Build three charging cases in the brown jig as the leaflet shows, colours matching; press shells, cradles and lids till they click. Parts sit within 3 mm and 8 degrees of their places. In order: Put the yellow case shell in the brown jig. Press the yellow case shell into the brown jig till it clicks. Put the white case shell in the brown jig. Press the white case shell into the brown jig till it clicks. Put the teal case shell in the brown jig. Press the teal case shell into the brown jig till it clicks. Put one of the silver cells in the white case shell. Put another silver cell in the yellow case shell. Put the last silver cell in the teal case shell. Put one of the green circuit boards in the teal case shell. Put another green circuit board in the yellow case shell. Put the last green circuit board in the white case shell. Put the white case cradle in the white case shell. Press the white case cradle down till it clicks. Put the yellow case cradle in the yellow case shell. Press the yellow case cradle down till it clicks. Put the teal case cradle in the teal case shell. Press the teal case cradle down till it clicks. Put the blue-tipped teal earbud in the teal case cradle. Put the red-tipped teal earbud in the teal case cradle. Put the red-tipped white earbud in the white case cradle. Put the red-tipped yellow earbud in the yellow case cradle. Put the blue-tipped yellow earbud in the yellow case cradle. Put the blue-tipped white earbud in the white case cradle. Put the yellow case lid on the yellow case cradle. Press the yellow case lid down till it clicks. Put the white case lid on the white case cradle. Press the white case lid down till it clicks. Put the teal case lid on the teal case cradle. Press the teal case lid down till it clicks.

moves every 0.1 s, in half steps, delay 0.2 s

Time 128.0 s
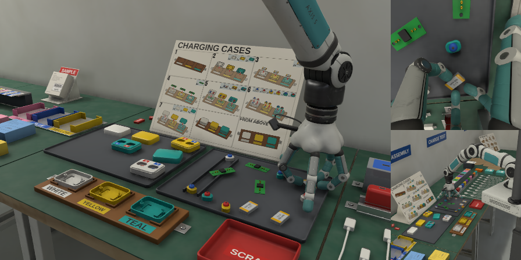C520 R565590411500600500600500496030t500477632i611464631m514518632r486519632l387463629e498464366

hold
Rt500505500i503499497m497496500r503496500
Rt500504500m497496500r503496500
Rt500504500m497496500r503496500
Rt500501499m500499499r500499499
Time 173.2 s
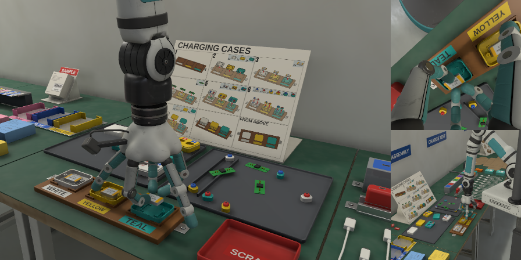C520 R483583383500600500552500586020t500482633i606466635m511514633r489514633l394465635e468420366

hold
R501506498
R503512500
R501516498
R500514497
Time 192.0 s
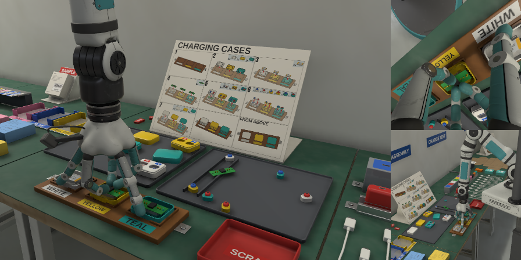C520 R461585396500600500551500586011t500487633i602467638m508511633r492511633l398467638e453423378

Rt500501500i501500499m500499500
Rt500499500i501500500m500501500r500501500
Rm501501500
Rt500498500r499501500
Rt500498500i500499500m501502500r499501500
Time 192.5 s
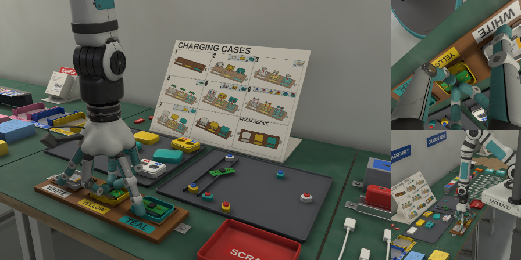C520 R461585396500600500551500586011t500486633i601467639m508511633r492511633l398467638e453423378

Rt500497500i500499500m502503500r498503500
hold
Rm501501500
Ri500501500
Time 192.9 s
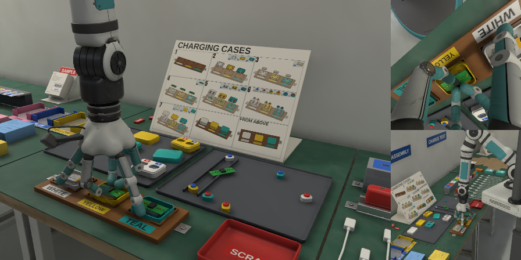C520 R461585396500600500551500586018t500483633i602466638m510514633r490514633l398467638e453423378

hold
hold
R500492497
R501484498t500498500m501501500r499501500
R511480502500496500500i504499497l499500499
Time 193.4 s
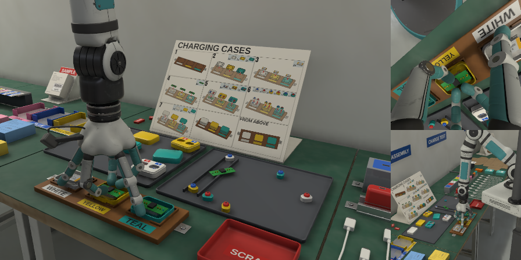C520 R461585396500600500551500586019t500483633i600467640m510514633r490514633l398467638e453422378

R526480509500488500500i509497493l494498496
R551484523500478500500i507497494l492498494
R576486534500470500500i505498496l492498494
R591492542500464500500i508498493l495498495
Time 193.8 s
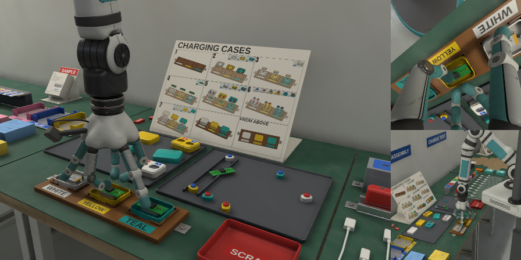C520 R465581398500600500545500589022t500481633i603467638m511515633r489515633l395466636e455420375

R598496546500460500500i508498493l497499497
R600498547500458500500i507498494l497499497
R601498545501458498500i506498494l497499498
R600498544501460498500i504499496l496499496
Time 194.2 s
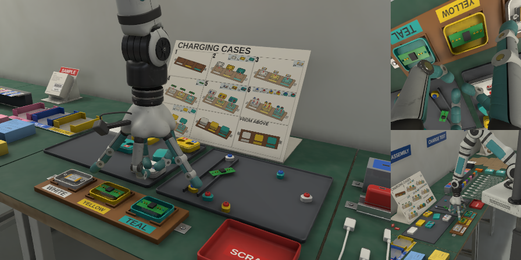C520 R485580407499600500519500598022t500481633i608465634m511515633r489515633l390464632e465425374

R597500544501460498500i503499497l498499498
R592502543501462498500i502499498
R583506538501466498500
R561508527500474500500i504499496
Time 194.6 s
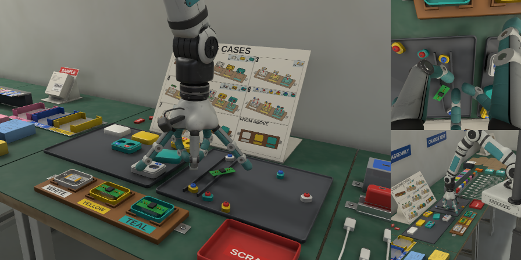C520 R506581418499600500488500599022t500481633i610465632m511515633r489515633l387463629e473433375

R537510516500484500500
R516506506
R503500500501498498500
Ri504498496
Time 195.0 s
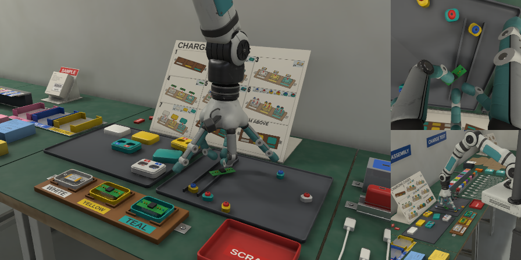C520 R518583423499600500471500596022t500481633i610465632m511515633r489515633l387463629e478440376

R500498497
R500500497
R498506496i501500499
R498514496
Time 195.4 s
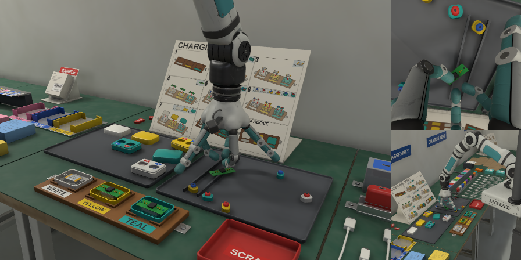C520 R518583423500600500471500596022t500481633i613463629m511515633r489515633l387463629e478440376

R498520496
R500518497
R500514497i502499498
R500508497
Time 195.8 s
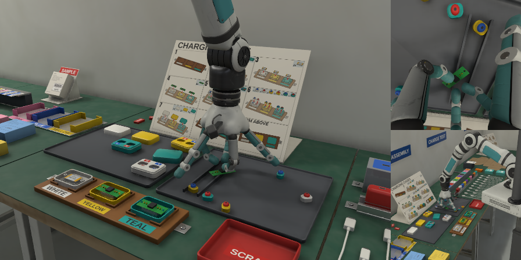C520 R518586423499600500471500596022t500481633i611464631m511515633r489515633l387463629e478442377

R500502497
Ri500500499
Rt500502500m499499500r501498500
Rt500505500m497496500r503496500
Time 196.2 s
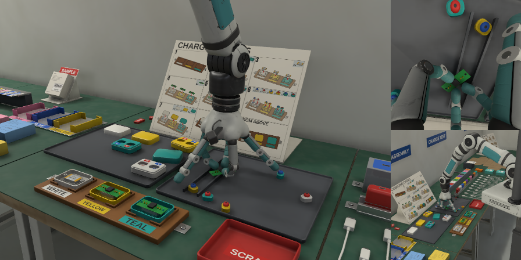C520 R518588423500600500471500596022t500481633i613463629m511515633r489515633l387463629e479443377

Rt500505500r503496500
Rt500505500m497496500r503495500
Rt500505500m497496500r503495500
Rt500500499m497496500r500499500
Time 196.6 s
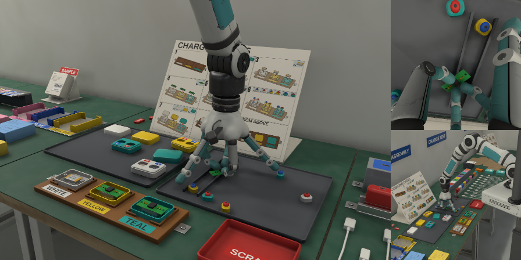C520 R518588423500600500471500596013t500485633i609465633m509512633r491512633l387463629e479443377

Rt500502498m499499499r501498498
Rt500503497i502499498m499498497r502497497l502501502
Ri501500499r502498498l504502504
Ri499500500l505502504
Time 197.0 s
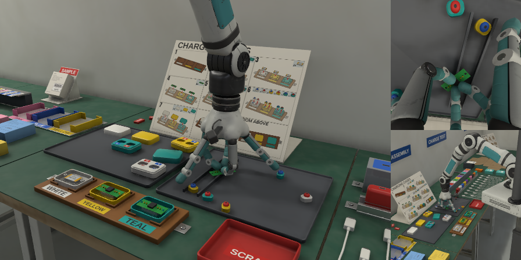C520 R518588423500600500471500596011t500486633i609465633m507510634r492510633l387463629e479443377

Rl504501504
hold
Ri502499498l505501503
R500498497l503501502
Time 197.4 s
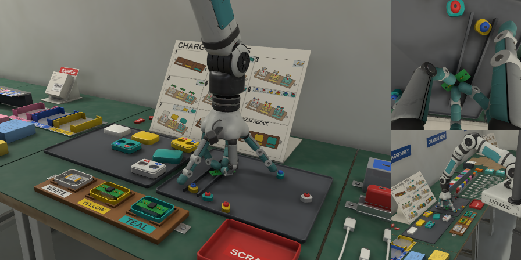C520 R518588423500600500471500596011t500486633i604466637m508510633r492510633l392465634e479443377

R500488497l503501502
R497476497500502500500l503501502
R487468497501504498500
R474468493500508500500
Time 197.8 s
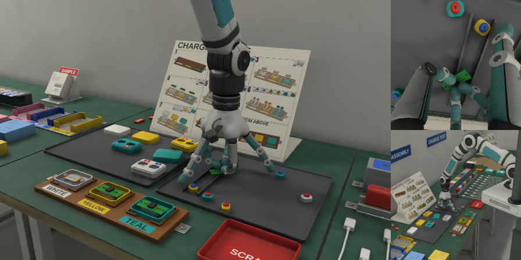C520 R518586423500600500472500596011t500486633i603466638m508510633r492510633l397466637e478441377

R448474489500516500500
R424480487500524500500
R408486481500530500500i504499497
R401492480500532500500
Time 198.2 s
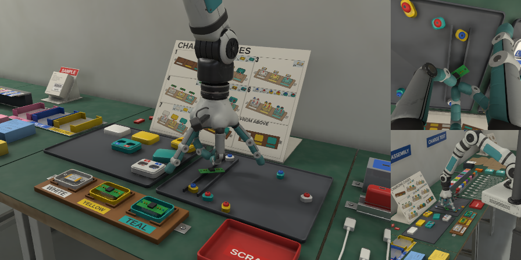C520 R507581421500600500483500599007t500489631i603466638m507509632r493509632l398467638e472433376

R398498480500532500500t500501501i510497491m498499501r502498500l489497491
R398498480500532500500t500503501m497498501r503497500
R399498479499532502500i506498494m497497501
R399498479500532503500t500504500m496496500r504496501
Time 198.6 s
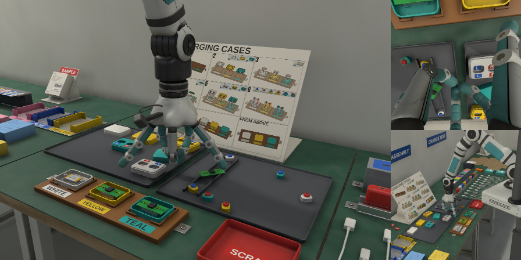C520 R485580418501600500507500600005t500490632i608465633m507508633r494508633l391465632e461426377

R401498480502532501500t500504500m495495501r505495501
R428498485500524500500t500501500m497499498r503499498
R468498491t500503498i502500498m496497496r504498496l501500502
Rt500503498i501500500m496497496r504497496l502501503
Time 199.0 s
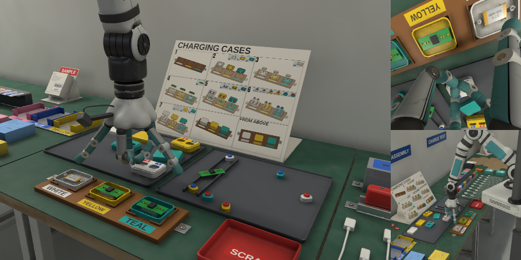C520 R466580414501600500529500596000t500493633i609464633m506505636r494505636l388464629e451423379

Ri499500500l505501504
R504498498500498500500t500501499i501500499m496498498r504498498l504501503
R514500502500494500500t500496500i502499498m499503498r501503498l499499498
R536500505500484500500t500490500i505499496m503508498r497508498l496499496
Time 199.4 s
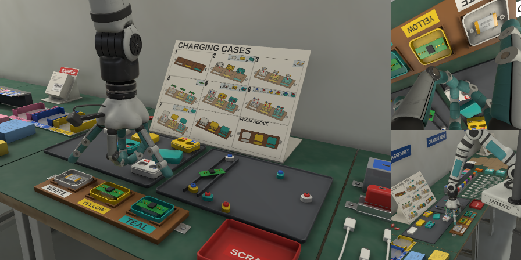C520 R465580414500600500529500596000t500494633i607465634m506505635r494505635l393465635e451422379

R563500510500474500500t500489500i504499496m505510498r495510498l495499496
R583500511500468500500t500492500i503499497
R594500513502462501500t500496500
R599498514502460501500l496499496
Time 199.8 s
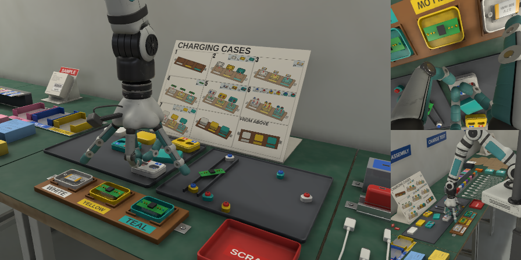C520 R478580416500600499512501599018t500483632i612464630m510514632r490513632l391465633e458425378

R602498514500460500500l497499497
R599500514501460498500l497499497
R592504513501462498500
R575508512501470498500
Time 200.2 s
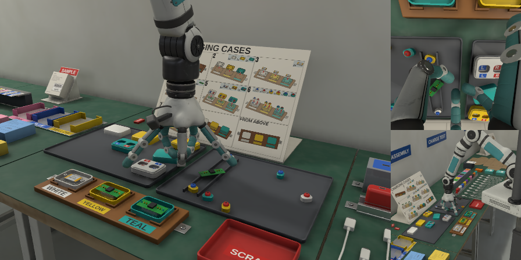C520 R500580420499600500482500598022t500481632i612464629m512516632r489515632l390465632e469431376

R550510506501480498500l497499497
R527508502500488500500
hold
R503498500
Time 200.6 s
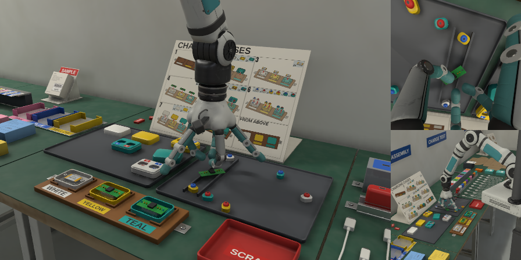C520 R511583422499600500466500594022t500481632i612464629m512516632r489515632l389464631e475437376

R500498497
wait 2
R500506497500500497500
R500516497
R498520496
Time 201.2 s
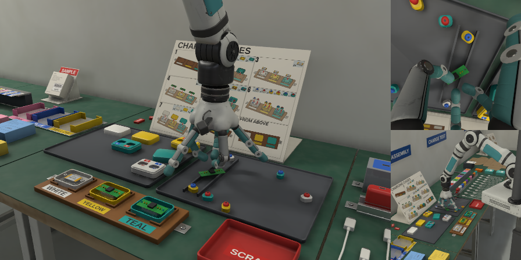C520 R512583422500600500466500594022t500481632i612464629m512516632r489515632l389464631e475437377

R500518497
R500514497
R500508497
hold
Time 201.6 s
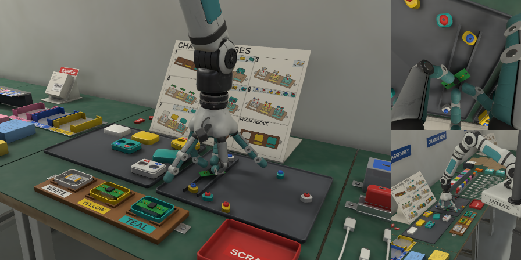C520 R512587422500600500465500594022t500481632i612464629m512516632r489515632l389464631e476440378

hold
Rt500502500m499499500r501499500l499499498
Rt500505500m497496500r503496500
hold
Rt500505500m497496500r503496500
Rt500505500m497496500r503496500
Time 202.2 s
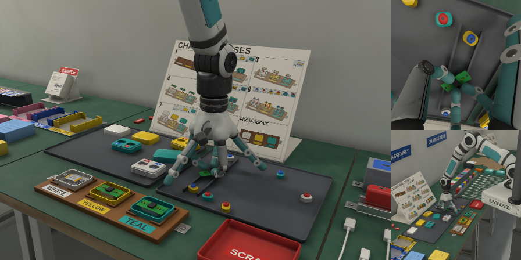C520 R512588422500600500465500594017t500484632i612464629m510514633r490513633l391464632e476441378

Rt500505500m497496500r503496500
R498500499t500501499m499499499r501499499
Rt500502497i497501503m499498497r502498497l498500498
Ri496501504l499500500
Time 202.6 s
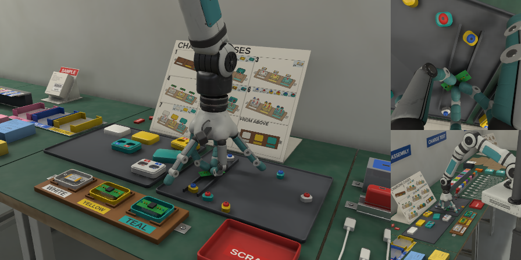C520 R512588422501600500466500594011t500487634i612464629m508511634r492511634l391464633e476440378

Ri495502505r501498498l500501500
Ri494502505m499499499
Ri497501502l502501502
Ri499500501l505501503
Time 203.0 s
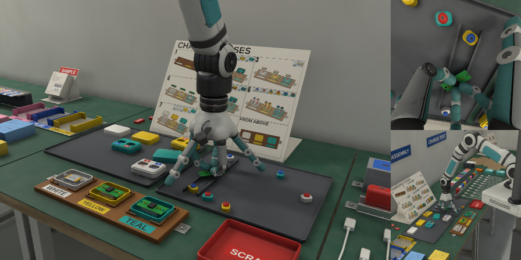C520 R512588422500600500465500594011t500487633i609465633m508511632r492511633l392465634e476441378

R500498497i497501502l504501503
R500488497
R498476496i499500501l502500501
R488468495500506500500i498501501
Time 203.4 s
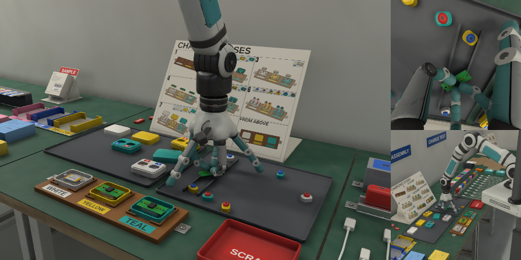C520 R512588422500600500465500594011t500487633i605466636m508511633r492511633l396467637e476440378

R470470492500512500500
R444474488500518500500i500500499
R418480485500526500500i499500500
R402486481500534500500
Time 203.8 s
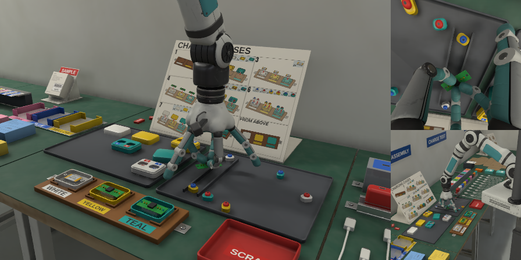C520 R507582421501600500471500596011t500487633i601467638m508511633r492511633l398467638e471433376

R394494479500536500500
R392498478502538501500
R392498478502538501500
R392496478500538500500
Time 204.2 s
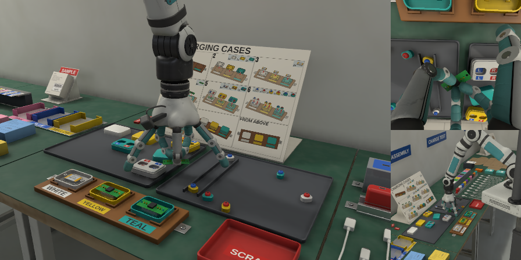C520 R486580417501600500496500600011t500487633i601467638m508511633r492511633l398467638e460426378

R391498479499538502500
R391500479500538503500
R394500479502536501500
R401502480500534500500
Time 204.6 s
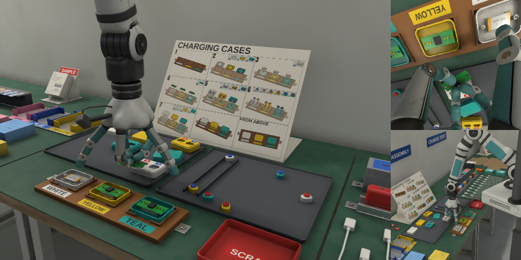C520 R462580413501600499524500597011t500487633i601467638m508511633r492511633l398467638e447422380

R411506481499532502500
R435508486500524503500
R460510492502514501500
R481506494
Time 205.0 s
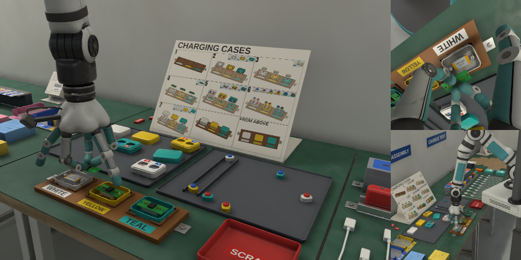C520 R442581410501600499547501588011t500487633i601467638m508511633r492511633l398467638e436421382

hold
hold
hold
R501504498
